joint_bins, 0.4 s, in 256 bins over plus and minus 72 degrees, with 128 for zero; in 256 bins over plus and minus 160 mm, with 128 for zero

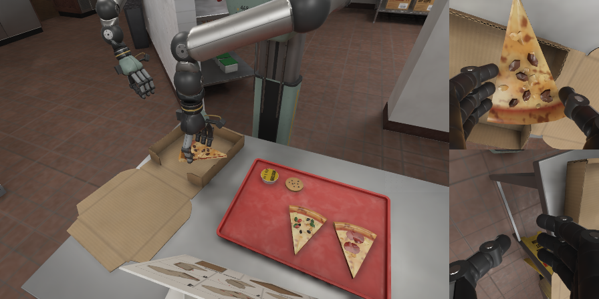R joints 103 70 -117 106 -59 20 38, 478 -314 1017, 1 43 -90, 1 90 43, 29, tips 0 -25 145, 23 23 146, 0 22 146, -23 22 147. L joints 95 12 -110 74 -72 9 -14, 595 64 991, 0 -1 -100, 98 22 0, 72, tips 0 50 145, 23 -37 146, 0 -41 147, -23 -45 146. Torso joints 848. Base. Camera 1025 494 1526, -59 -45 -67, -58 81 -3

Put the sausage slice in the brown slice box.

129 128 129 129 126 129 129 61 128 128 128 128 128 128 128 128 128 128 128 128 128 103 124 111 129 135 210 117 128 128 128 128 128 128 128 128 128 128 128 128 122 128 128 128
